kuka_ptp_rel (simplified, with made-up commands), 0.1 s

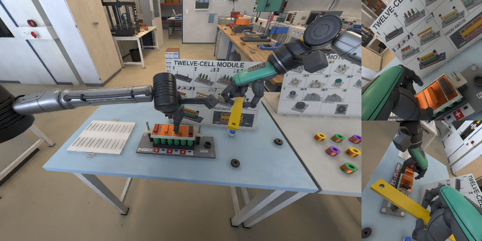R joints 95 55 -72 101 108 -72 -26, 496 -133 209, 0 1 -100, 31 95 1, 12, tips 18 28 106, 18 65 107, 6 45 63, -11 43 56, -22 42 51. L joints 97 40 -89 119 52 -86 80, 488 59 121, 2 4 -100, -100 0 -2, 33, tips 15 -14 125, 16 -80 126, 6 -43 74, -10 -40 66, -22 -39 60. Torso joints 243. Base. Head 6 35. Camera 144 8 451, 74 8 -67, 10 -99 -1

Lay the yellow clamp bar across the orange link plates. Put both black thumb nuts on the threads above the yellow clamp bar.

R: PTP_REL {A1 0.23, A2 -0.58, A3 -0.92, A4 1.87, A5 -3.40, A6 1.83, A7 6.29}
R: GRIP(0.0)
L: PTP_REL {A1 0.37, A2 3.62, A3 1.12, A4 2.30, A5 1.25, A6 0.00, A7 -1.61}
